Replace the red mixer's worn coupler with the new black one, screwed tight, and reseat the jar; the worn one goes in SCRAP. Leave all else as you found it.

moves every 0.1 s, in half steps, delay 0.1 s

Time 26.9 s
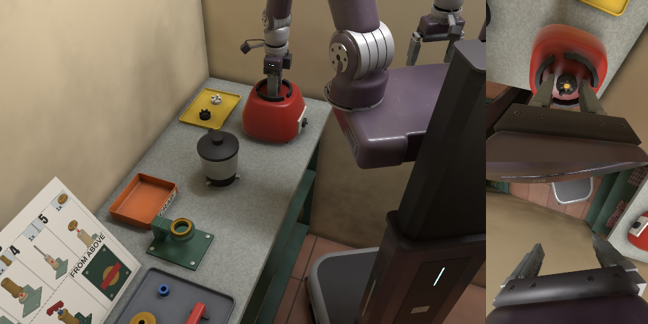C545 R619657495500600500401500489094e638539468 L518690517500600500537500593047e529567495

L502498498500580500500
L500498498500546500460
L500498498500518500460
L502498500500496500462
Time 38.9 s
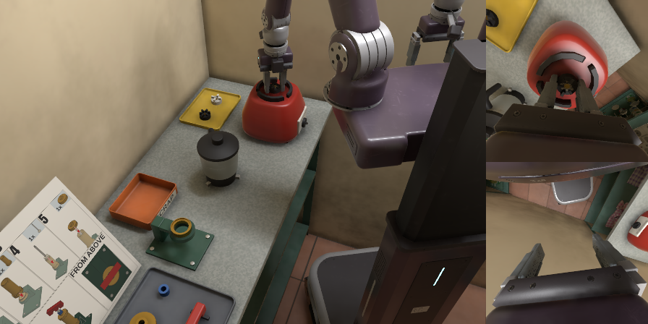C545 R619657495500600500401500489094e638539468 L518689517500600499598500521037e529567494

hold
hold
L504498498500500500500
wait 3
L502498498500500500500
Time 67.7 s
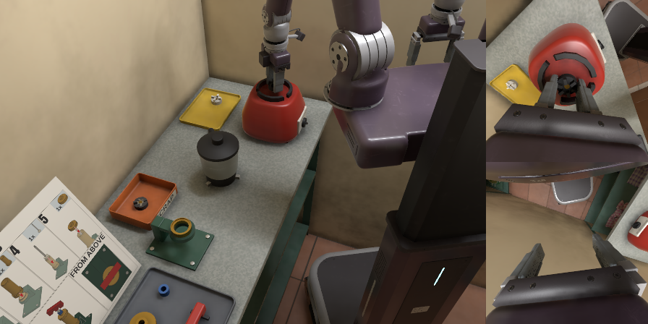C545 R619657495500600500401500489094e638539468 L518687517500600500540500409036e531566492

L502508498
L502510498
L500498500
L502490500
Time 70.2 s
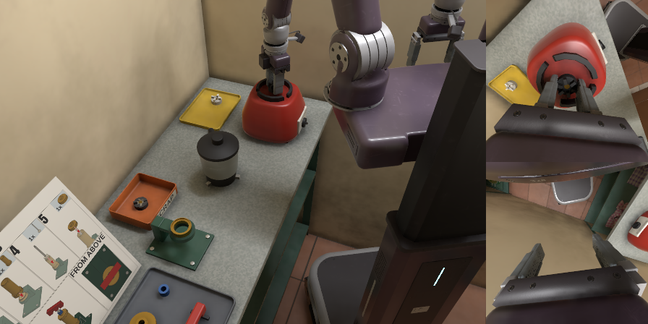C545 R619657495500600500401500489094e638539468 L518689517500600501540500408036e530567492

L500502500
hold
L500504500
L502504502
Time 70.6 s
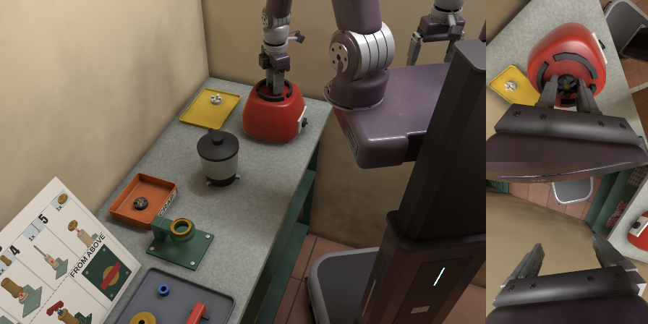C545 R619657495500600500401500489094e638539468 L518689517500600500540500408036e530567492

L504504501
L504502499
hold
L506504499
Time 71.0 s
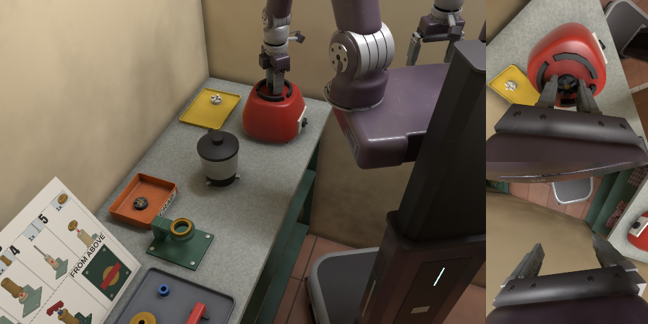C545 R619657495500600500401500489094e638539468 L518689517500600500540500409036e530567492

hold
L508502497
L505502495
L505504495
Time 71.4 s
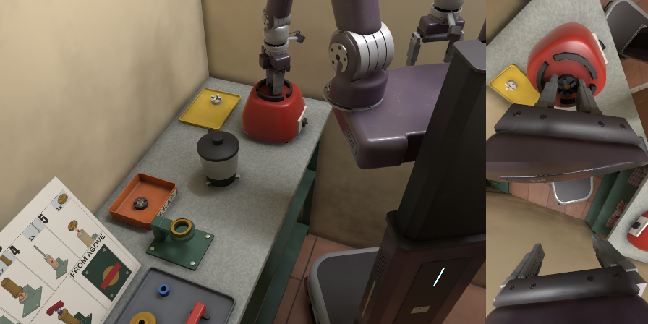C545 R619657495500600500401500489094e638539468 L518689517500600501541501409036e531567492

L503504496
L503504494
L501502494
hold
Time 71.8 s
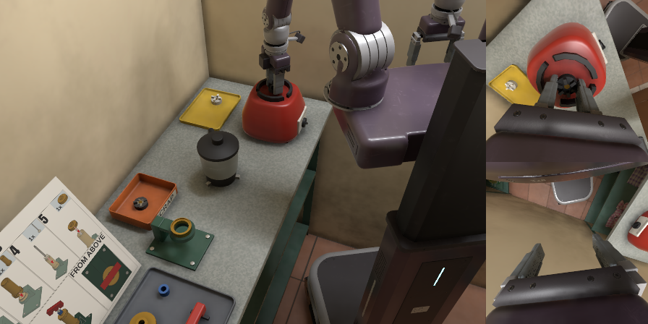C545 R619657495500600500401500489094e638539468 L518689517500600501540501409036e530567492

L499504496
L498504498
hold
L498504500
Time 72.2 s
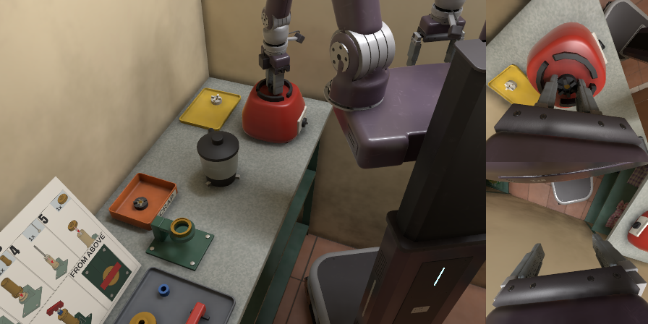C545 R619657495500600500401500489094e638539468 L517689517501600500540500409036e530567492

L498504502
hold
L501502504
hold
L501504506
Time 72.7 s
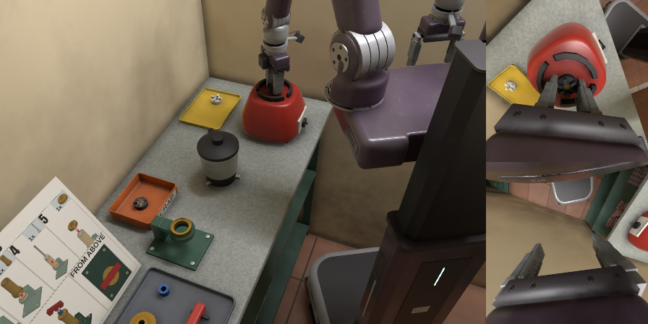C545 R619657495500600500401500489094e638539468 L517689517501600500540500409036e530567492

L503504506
L505502505
L507502505
L507504507
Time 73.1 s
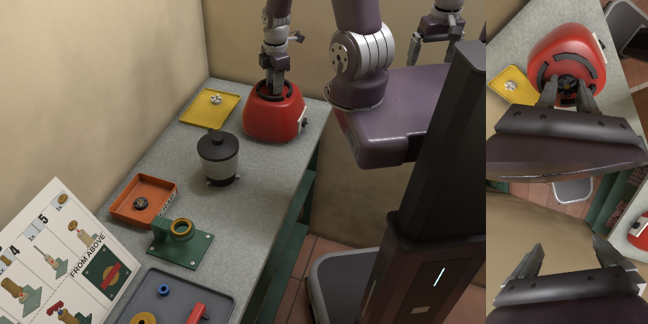C545 R619657495500600500401500489094e638539468 L518689517500600500541500409036e530567492

L507504505
L504502503
L502502500
L500502498
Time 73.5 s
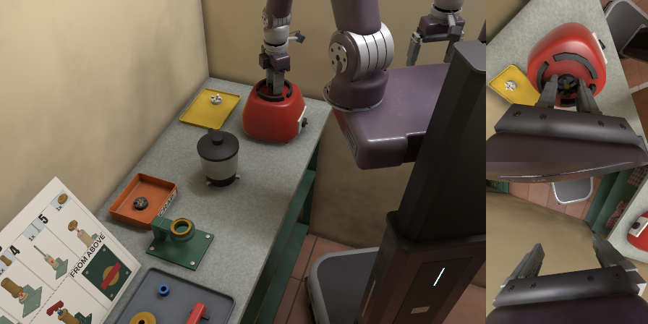C545 R619657495500600500401500489094e638539468 L518689517500600500541500409036e531567492

L499504496500498500500
L497504494
hold
L499502494
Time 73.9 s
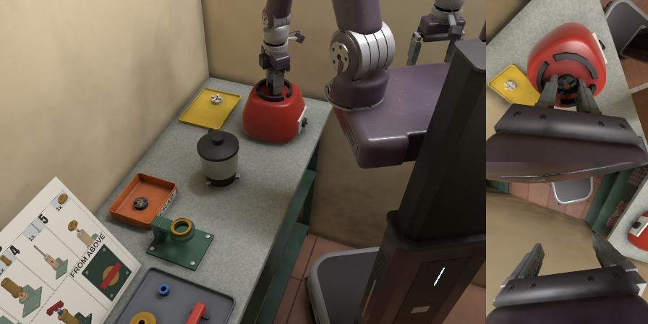C545 R619657495500600500401500489094e638539468 L517689517500600500541500409036e530567492

L499502496
L499504496
L499504494
L499504492
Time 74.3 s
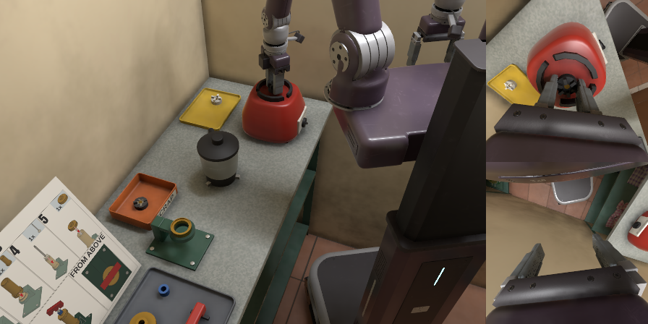C545 R619657495500600500401500489094e638539468 L517689517500600500541500409036e530567492

L499504490
hold
L498504486
L496504484
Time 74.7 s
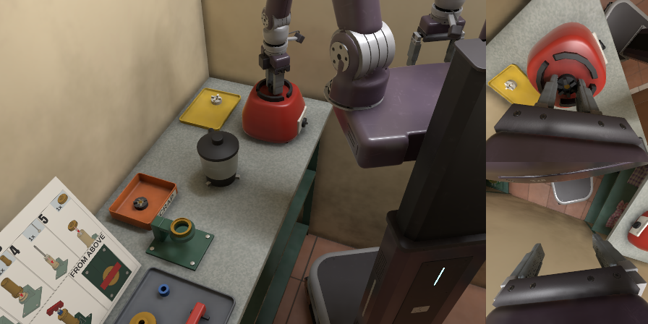C545 R619657496500600500401500489094e638539468 L517689517500600501541501409036e530567492

hold
L499504490498500500500
L501506492500500498500
L501506494
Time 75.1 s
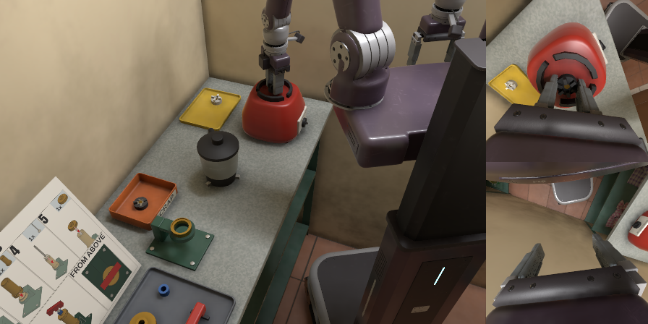C545 R620657496500600500401500489094e638539468 L517689517500600501541501409036e530567491

L501504496500500498500
L504502498
L504500499
hold
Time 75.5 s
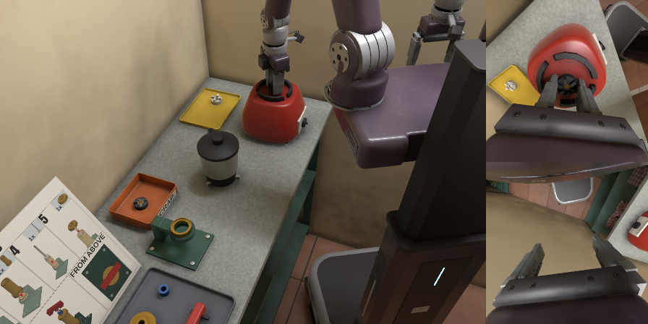C545 R619657495500600500401500489094e638539468 L518689517502600502541501409036e530567491

L504502501
hold
L502502500
hold
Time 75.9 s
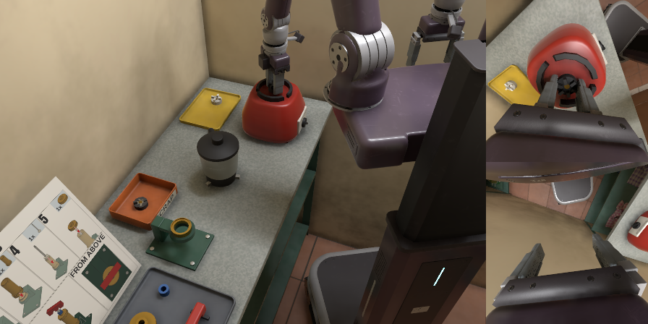C545 R619657495500600500401500489094e638539468 L518689517501600501541501409036e530567492

L502504500
L500504500
L498504500
L496502499
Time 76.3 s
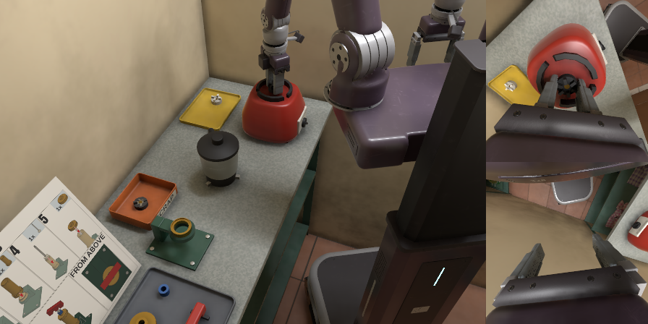C545 R619657495500600500401500489094e638539468 L518689517502600501541501409036e530567492

L496504501
L494504501
L492504503
L490502503
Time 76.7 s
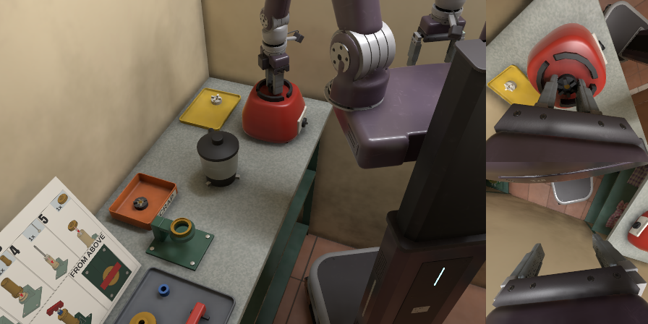C545 R619657495500600500401500489094e638539468 L517689517502600501541500409036e529567492

L489502505
L489504505
L491504505
L495504505
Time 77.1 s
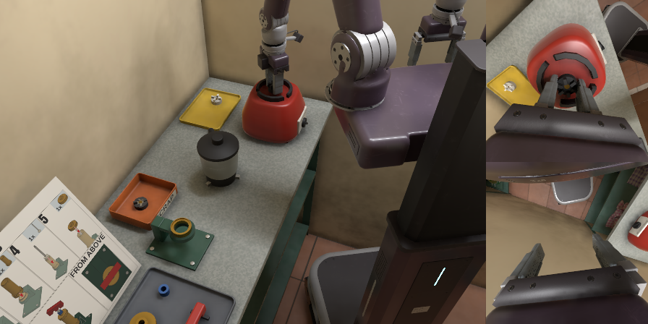C545 R620657495500600500401500489094e638539468 L517689517503600501541499409036e529568492

L498502502
L502504502
L504504499
L504502499
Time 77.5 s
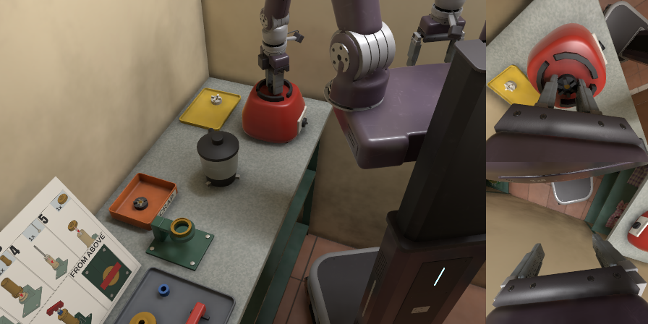C545 R619657495500600500401500489094e638539468 L517689517502600501541500409036e529567492

L506502497
hold
L504504498
hold
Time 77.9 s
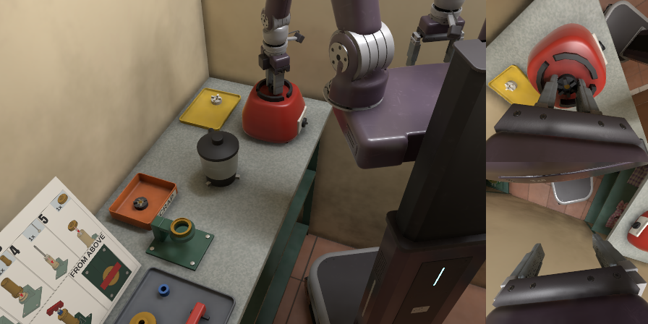C545 R619657495500600500401500489094e638539468 L518689517501600502541501409036e530567492

L504504499
L504502501
L504504503
L505502505
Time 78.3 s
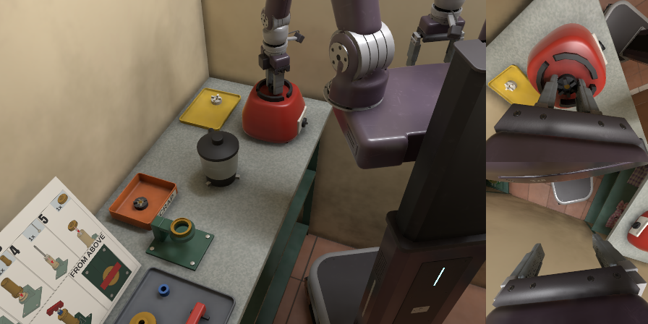C545 R619657495500600500401500489094e638539468 L518689517501600501541501409036e530567492

L507502507
L507502509
hold
L503502506502500500500
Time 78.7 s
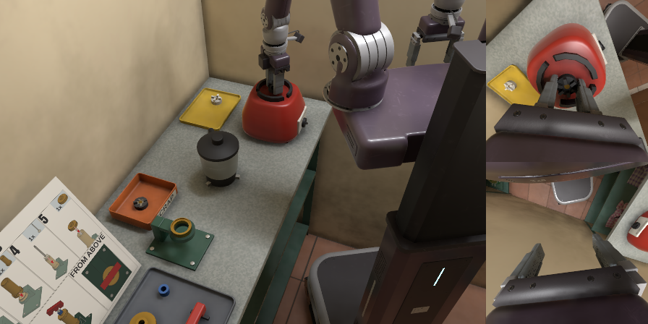C545 R619657495500600500401500489094e638539468 L518689517501600501541500409036e530567492

L501502504500500502500
L500502502498500502500
L500500500
L500498498
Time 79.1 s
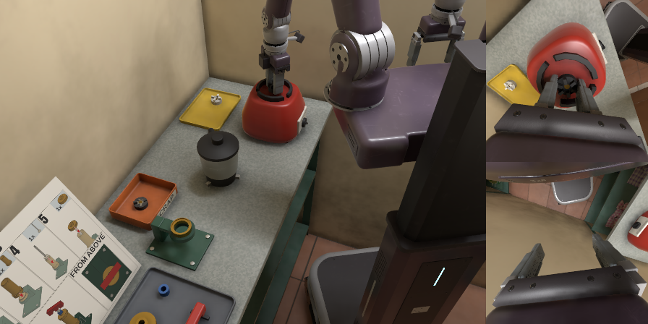C545 R619657495500600500401500489094e638539468 L518689517500600500541499409036e530567492

L498496498
L498498496
L498500496
L498502496
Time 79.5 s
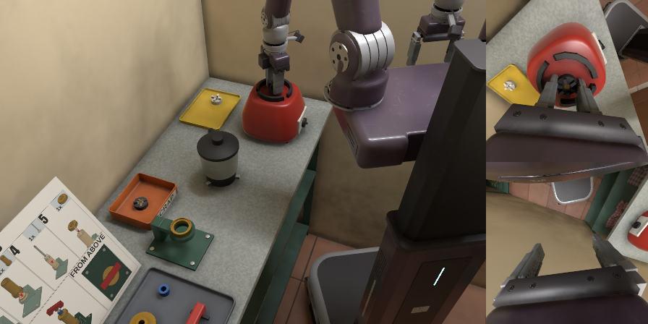C545 R619657495500600500401500489094e638539468 L517689517501600500541499409036e530567492

L498504496
hold
L499504494
L496504488498500502500
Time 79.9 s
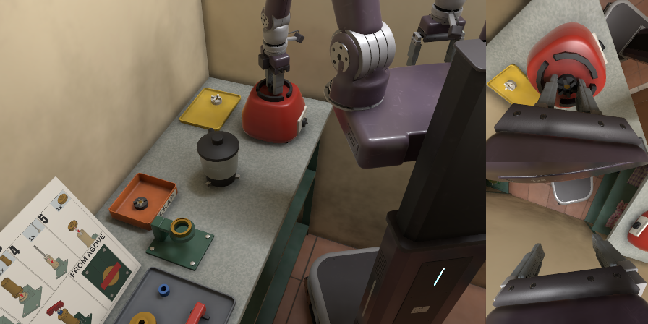C545 R619657495500600500401500489094e638539468 L517689517501600500541500409036e530567492

L494504487
L493504489
L495504491
L497504494
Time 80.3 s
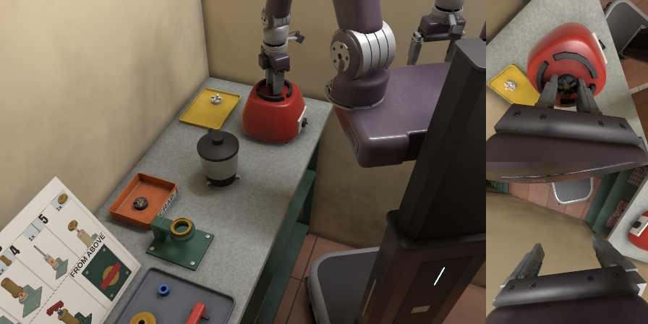C545 R620657496500600500401500490094e638539468 L517689517501600501541500409036e530567492

L499504496
L502504498
L504504499
L504504501
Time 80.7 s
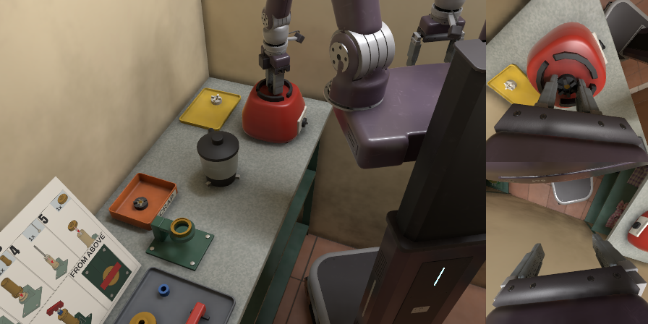C545 R619657495500600500401500489094e638539468 L517689517500600500541500409036e530567492

hold
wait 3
L502502502
L504502503
L505504505
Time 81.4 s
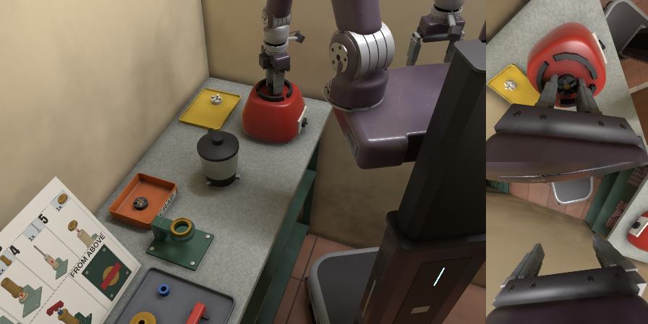C545 R619657495500600500401500489094e638539468 L518689517500600500541500409036e530567492

L505504507
L503502508
L503502506
L500502502
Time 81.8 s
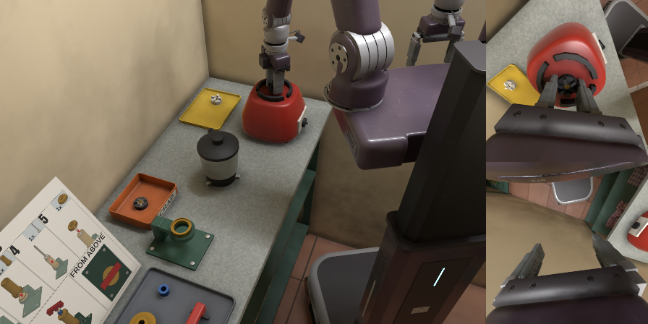C545 R619657495500600500401500489094e638539468 L518689517500600499541499409036e531568493

L498504500
L498504498
L498502496
L499502494
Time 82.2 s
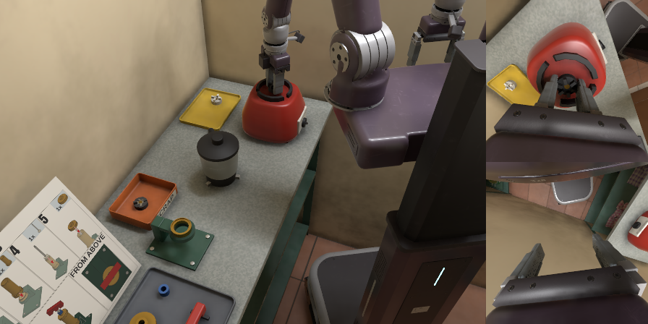C545 R619657495500600500401500489094e638539468 L518689517500600500541500409036e530567492

L499504494500502500500
hold
L501504496
hold
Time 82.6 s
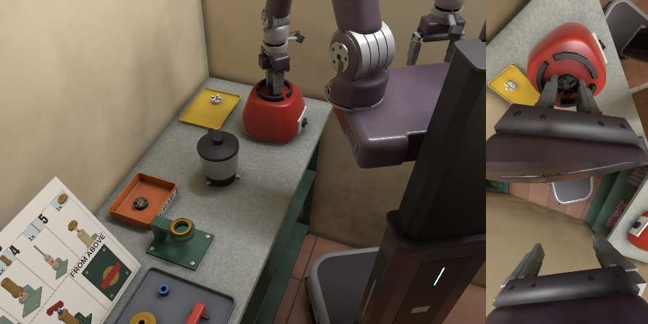C545 R619657495500600500401500489094e638539468 L517689517501600500540500408036e530567492

L502504498
L504502498
L504504499
L506504499
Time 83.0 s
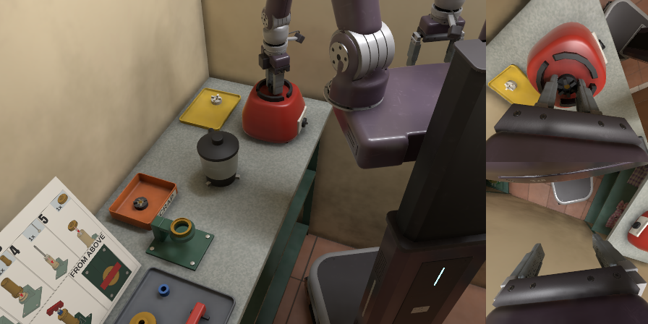C545 R619657495500600500401500489094e638539468 L518689517500600500540500409036e530567492

L508504499
L508502501
L510504501
L514504500
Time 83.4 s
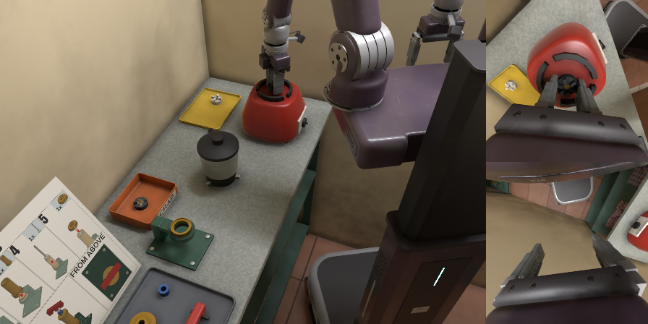C545 R619657495500600500401500489094e638539468 L518689517500600500540500409036e531567492

L512502498
L510502497
L503504496
L499504494
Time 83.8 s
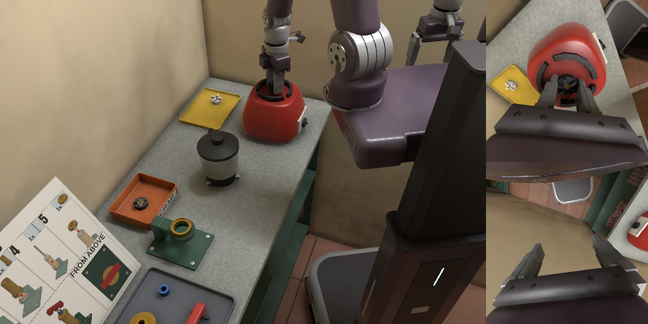C545 R619657495500600500401500489094e638539468 L518689517500600500540500409036e531567492

L497502494
L495502495
L496504497
hold
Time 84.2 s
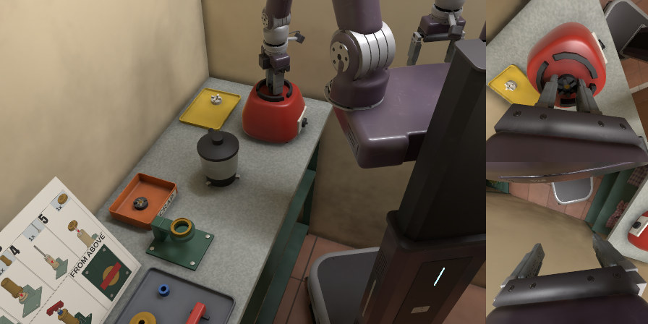C545 R619657495500600500401500489094e638539468 L518689517500600500540500408036e530567492

hold
L498504496
L499504496
hold
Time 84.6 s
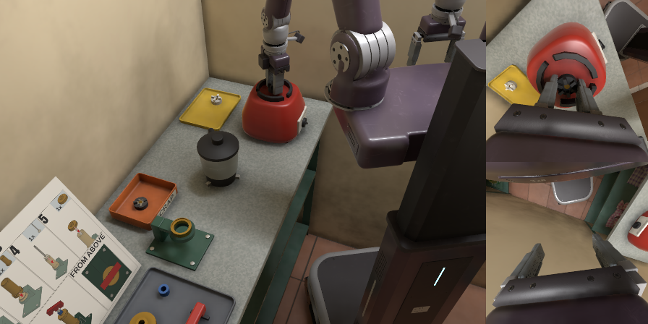C545 R619657495500600500401500489094e638539468 L517689517501600500540500408036e530567492

L499504494
L501504492
L503504490
hold
L504504487
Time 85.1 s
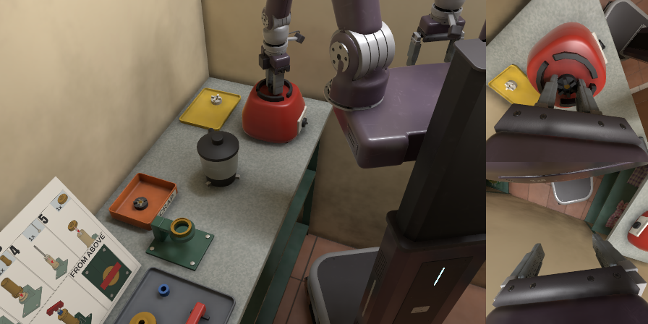C545 R619657495500600500401500489094e638539468 L518689517500600501540501409036e530567492

L506504485
L506504481
hold
L506504483
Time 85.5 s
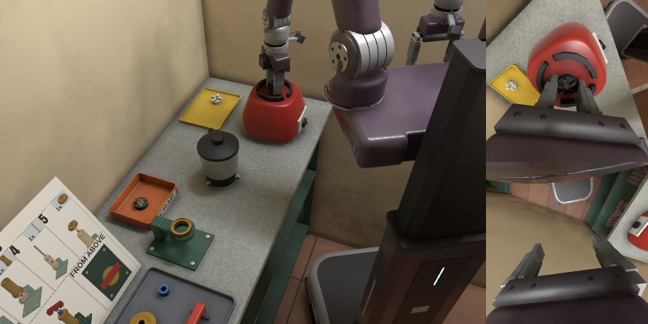C545 R619657496500600500401500489094e638539468 L518689517500600502540502408036e530567491

L504504487
L505506491
L503506496
hold
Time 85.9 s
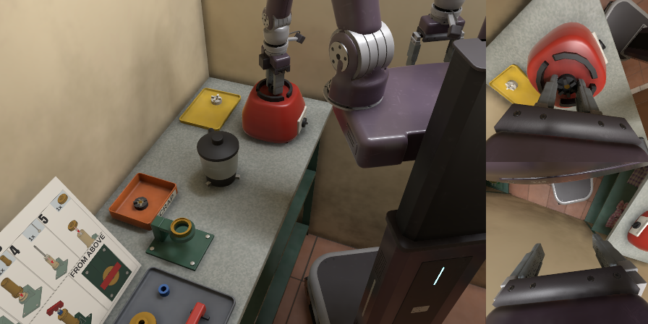C545 R619657495500600500401500489094e638539468 L518689517500600501540501408036e530567492

hold
L503506496498504500500
L503506494498512500500
L503506494498528500500
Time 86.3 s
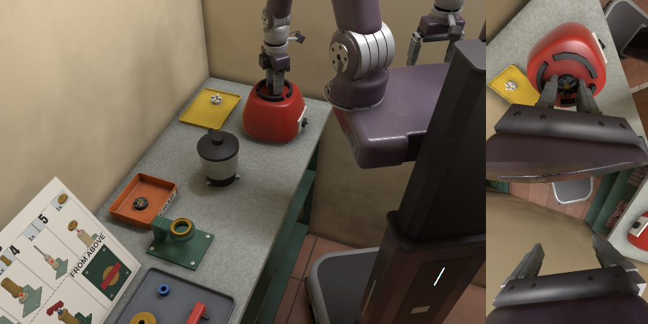C545 R619657495500600500401500489094e638539468 L518689517500600500539500408036e530567492

L503506494498548500500
L503506494498574500500
L503506494498596500500
L503506494498604500500
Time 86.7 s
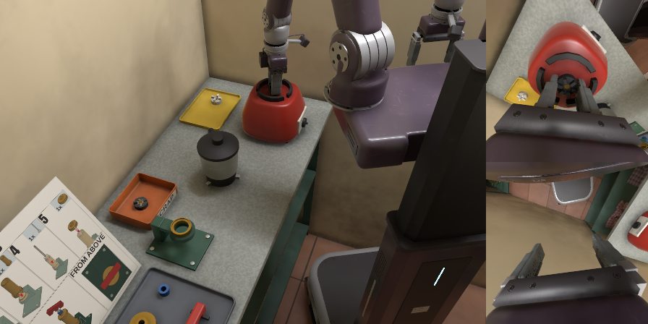C545 R619657495500600500401500489094e638539468 L518689517500600500507500400036e530567492

L503506494498606500500
L503506494498606502500
L503506496496606502500
L503506496496606502500
